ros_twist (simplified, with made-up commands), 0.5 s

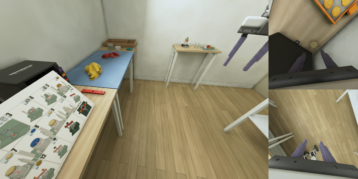R 525 -452 318, 0 0 -100, -68 -74 0, 58. L 435 735 121, 26 22 -94, -65 76 0, 68. Base. Head 0 41. Camera 154 0 499, 75 0 -66, 0 -100 0

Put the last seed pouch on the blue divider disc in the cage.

right_twist: {linear: {x: 0.000, y: 0.000, z: 0.000}, angular: {x: 0.00, y: 0.00, z: 0.00}}
right_gripper: {position: 0.058}
left_twist: {linear: {x: 0.018, y: 0.022, z: -0.078}, angular: {x: 0.01, y: -0.01, z: 0.06}}
left_gripper: {position: 0.068}
cmd_vel: {linear: {x: 0.000, y: 0.000}, angular: {z: 0.000}}
head: {pan: 0.00, tilt: 0.00}
